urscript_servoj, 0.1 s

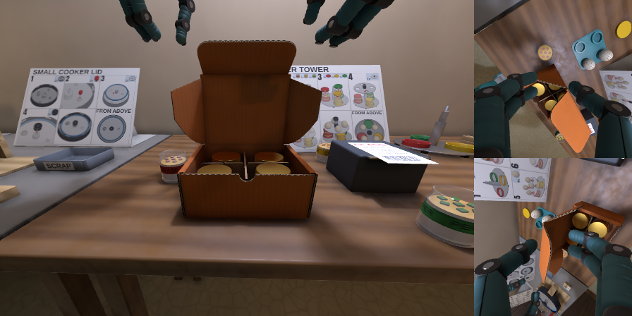R joints 102 69 -57 123 82 -79 -117, 480 -105 267, 55 26 -79, -77 -21 -61, 42, tips 0 -30 145, 12 29 146, -12 28 146. L joints 119 53 -78 81 -74 97 23, 529 127 271, 12 0 -99, 85 -51 10, 42, tips 0 30 145, 12 -29 146, -12 -29 147. Torso joints 468. Base. Head 2 21. Camera 200 2 177, 93 3 -36, 3 -100 0
servoj([1.7748, 1.2042, -0.9868, 2.1420, 1.4320, -1.3850, -2.0446]) # right
rq_move(170) # right
set_thumb([0.000, -0.030, 0.145]) # right
set_index([0.012, 0.029, 0.146]) # right
set_middle([-0.012, 0.028, 0.146]) # right
servoj([2.0793, 0.9297, -1.3584, 1.4069, -1.2835, 1.6869, 0.4101]) # left
rq_move(170) # left
set_thumb([0.000, 0.030, 0.145]) # left
set_index([0.012, -0.029, 0.146]) # left
set_middle([-0.012, -0.029, 0.147]) # left
set_torso([0.468])
set_base([0.000, 0.000, 0.0000])
set_head([0.0274, 0.3660])

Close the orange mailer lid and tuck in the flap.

servoj([1.8325, 1.0991, -1.0458, 1.8236, 1.6295, -1.5467, -2.3827]) # right
set_thumb([0.000, -0.031, 0.145]) # right
set_middle([-0.012, 0.029, 0.146]) # right
servoj([2.0791, 0.9308, -1.3582, 1.4072, -1.2834, 1.6869, 0.4095]) # left
rq_move(169) # left
set_index([0.012, -0.028, 0.146]) # left
set_base([0.000, 0.000, 0.0001])
